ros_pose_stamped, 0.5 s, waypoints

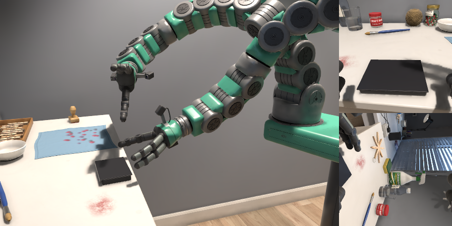R 658 -409 196, 63 74 -23, 15 17 97, 126, tips 0 -75 146, 12 74 147, -12 74 147. L 676 -348 50, 92 -26 -29, -29 -95 -9, 126, tips 0 75 145, 12 -74 147, -12 -74 147. Camera 1057 266 369, -62 -73 -28, -76 65 -1
right_pose: {position: {x: 0.6579, y: -0.4089, z: 0.1955}, orientation: {x: 0.272, y: 0.734, z: 0.585, w: 0.213}}
right_gripper: {position: 0.1261}
right_thumb: {thumb_x: 0.0000, thumb_y: -0.0749, thumb_z: 0.1456}
right_index: {index_x: 0.0115, index_y: 0.0737, index_z: 0.1467}
right_middle: {middle_x: -0.0115, middle_y: 0.0737, middle_z: 0.1467}
left_pose: {position: {x: 0.6758, y: -0.3477, z: 0.0504}, orientation: {x: 0.791, y: -0.144, z: 0.592, w: 0.054}}
left_gripper: {position: 0.1261}
left_thumb: {thumb_x: 0.0000, thumb_y: 0.0751, thumb_z: 0.1455}
left_index: {index_x: 0.0115, index_y: -0.0741, index_z: 0.1465}
left_middle: {middle_x: -0.0115, middle_y: -0.0741, middle_z: 0.1465}

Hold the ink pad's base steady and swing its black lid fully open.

right_pose: {position: {x: 0.6799, y: -0.3507, z: 0.1705}, orientation: {x: 0.272, y: 0.734, z: 0.584, w: 0.213}}
right_index: {index_x: 0.0115, index_y: 0.0736, index_z: 0.1468}
right_middle: {middle_x: -0.0115, middle_y: 0.0736, middle_z: 0.1468}
left_pose: {position: {x: 0.6954, y: -0.3504, z: 0.0251}, orientation: {x: 0.791, y: -0.145, z: 0.592, w: 0.054}}
